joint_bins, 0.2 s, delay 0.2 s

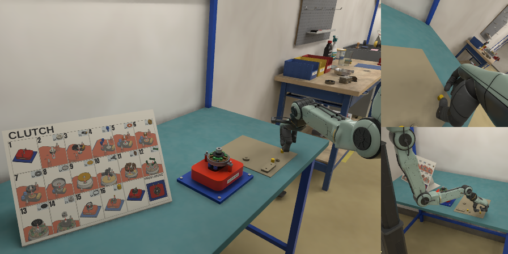R joints 18 5 84 -14 -53 23, 591 -188 24, 2 -2 -100, 81 -59 3, 10, tips 22 35 129, 24 77 130, 8 52 90, -13 48 80. Torso joints 841. Base. Camera -202 694 587, 81 -44 -39, -46 -89 3

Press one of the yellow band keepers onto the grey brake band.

128 128 126 128 129 128 21 128 128 128 128 128 128 128 128 128 128 128 128 128 128 128 128
